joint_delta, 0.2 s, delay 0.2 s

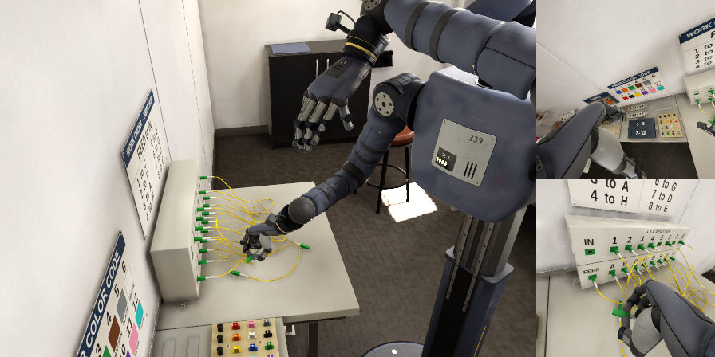R joints -6 26 -12 114 -17 -81 103, 475 -341 986, 43 10 -90, 26 -97 2, 0, tips 16 36 106, 18 56 109, 7 45 63, -10 43 56, -22 41 51. L joints 128 5 -83 93 92 -97 88, 433 -86 1471, 0 0 -100, -100 0 0, 96, tips 15 12 123, 21 -106 124, 4 -106 125, -13 -107 122, -28 -104 102. Torso joints 911. Base. Camera 863 419 1787, -44 -73 -53, -84 54 -5

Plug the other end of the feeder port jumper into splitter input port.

R600415486442399353561500t504519488i505482487m500500500r500500500l501499501 L500500500501500500501500 B500500500
